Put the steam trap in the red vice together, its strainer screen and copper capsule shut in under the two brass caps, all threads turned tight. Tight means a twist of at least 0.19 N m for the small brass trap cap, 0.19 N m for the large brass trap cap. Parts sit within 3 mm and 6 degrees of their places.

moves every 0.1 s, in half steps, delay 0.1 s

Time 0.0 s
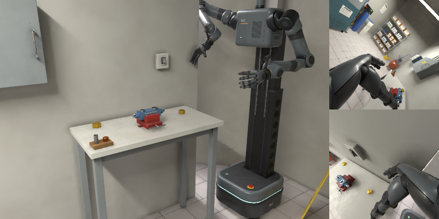C517 R557554730479569431430539560096t517487622i529606624m506607625r482607621e572465818 L604568625403510524522484596096t517513622i529394624m506393625r482393621e726556693

hold
R500506500e500506500 L500506500
R500520500e500520500 L500520500e500520500
R500534500e500534500 L500534500e500534500
R500540500e500540500 L500540500e500540500
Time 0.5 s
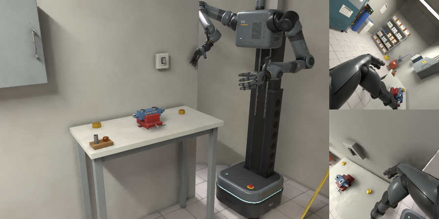C517 R557557730479569431430539560096t517487622i529606624m506607625r482607621e572466818 L604571625403510524522484596096t517513622i529394624m506393625r482393621e726558693

R500536500e501540503 L500536500e500540500
R500524500e501528503 L500524500e500526500
hold
hold
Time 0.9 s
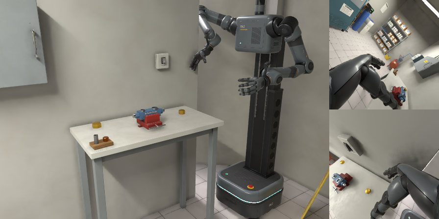C517 R557564730480569431430539560096t517487622i529606624m506607625r482607621e572474818 L604578625403510524522484596096t517513622i529394624m506393625r482393621e726566693

hold
hold
hold
B497500503
B486500515
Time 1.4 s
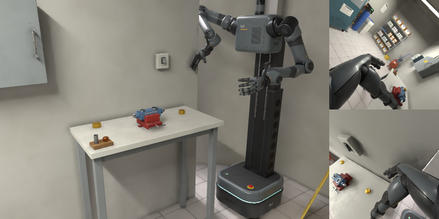C517 R557563730479569431430539560096t517487622i529606624m506607625r482607621e572474818 L604578625403510524522484596096t517513622i529394624m506393625r482393621e726566693

B471499533
L511496504 B458498549
R517492506 B449497558
L513494505 B445497560
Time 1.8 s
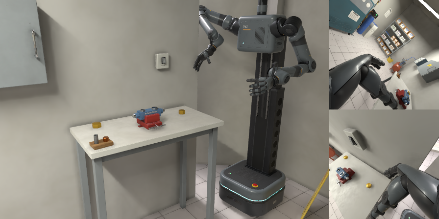C517 R567564726486570430425539553096t517487622i529606623m506607625r482607621e575474816 L622578626402511515513483598096t517513622i529394624m506393625r482393621e739566705

R504498501 B448497557
R494502500 B456498548
B468499534
B483499516
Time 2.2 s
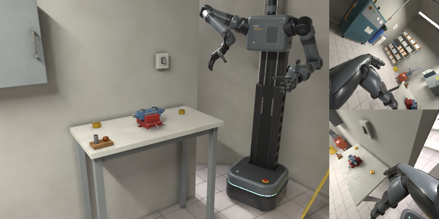C517 R593563724499569428416538538096t517487622i529606623m506607625r482607621e582474811 L666577636401510496495484599096t517513622i529394623m506393625r482393621e765566736

R491504495 L489504494
hold
hold
hold
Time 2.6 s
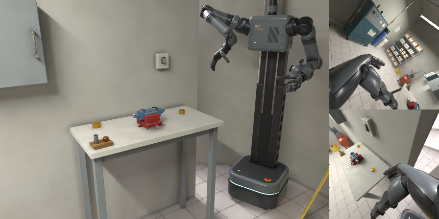C517 R594563724500569428415538537096t517487622i529606623m506607625r482607621e582474812 L668578637401510495493484598096t517513622i529394623m506393625r482393621e766566737

hold
hold
hold
hold
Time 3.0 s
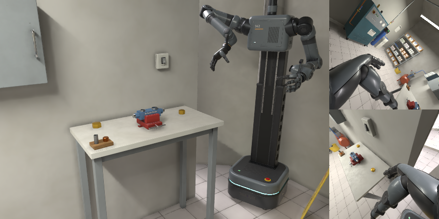C517 R594563724500569428415539537096t517487622i529606623m506607625r482607621e582474812 L669577637401510495493484598096t517513622i529394623m506393625r482393621e766566737

hold
hold
hold
Lr501511502
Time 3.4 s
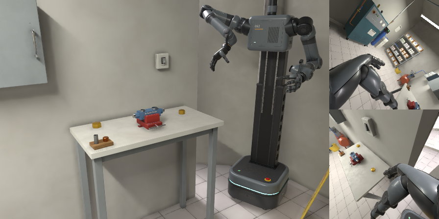C517 R594563723500569428415539537096t517487622i529606623m506607625r482607621e582474812 L668578636401510495493484598096t517513622i529394623m506393625r482393621e766566737

Lr504542495
Lr505563468
Lr504551450
Lr501523457
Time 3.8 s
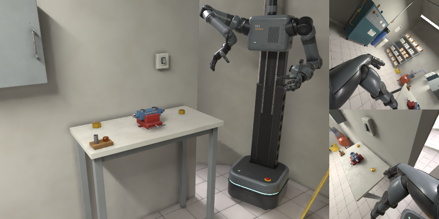C517 R594563723500569428415539537096t517487622i529606623m506607625r482607621e582474812 L668578637401510495493484598096t517513622i529394623m506393625r486438613e766566737

hold
Lr500501493
Lr500499495
R501502509500506494500 L501502492496498494500t500494502i499506501m500506500
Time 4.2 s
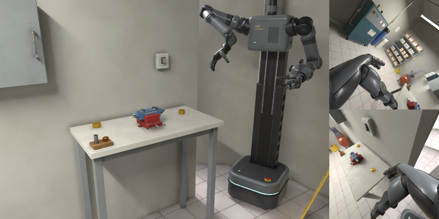C517 R594563723500569428415539537096t517487622i529606623m506607625r482607621e582474812 L668578637401510495493484598096t517513622i529394623m506393625r487461570e766566737

R502506522503516486500 L504506478489494483500t500489502i499511501m500512500
R508512541503528474500e510500529 L508508462484490468500t500488502i499511501m500512500
R513516556505542459500 L511512447478486451500t500488500i499512500m500512500e439526497
R521514563504552448500 L522506436476480438500t500491499i499512500m500512500e447524482
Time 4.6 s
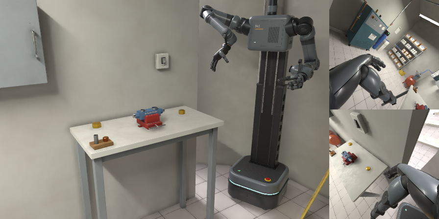C517 R595565729500571429425547547096t517487622i529606623m506607625r482607621e583475816 L670579632403523489487492599082t517503624i528405625m506404625r487460567e760568738

R531510565502560443500 L534498432477472430500t500491499i499511500m500512500e466518464
R538502559497564439500 L551492442483476425500t500495500i500504500m500505500e512504440
R541494550495564438500 L568492461495484423500t500495500i500504500m500505500e544492429
R540486536493566440500 L558510498506510438500t500495500
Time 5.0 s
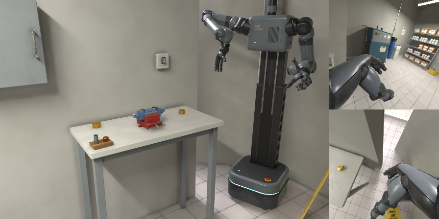C517 R601567742499571429477569569096t517487622i529606623m506607625r482607621e590483835 L678581617430564468474519595058t517492623i527417625m506417625r487460567e755572729

R537480527488566440500 L526540546519546460500
R531476520486566441500e578564572 L499550577522566481500t500494500i500503500m500503500r500500499
R529474515486564441500 L484542588520568499500t500499500i500501500m500501500r500501500
R523474507482562440500e585566551 L479526578514556509500r500501500
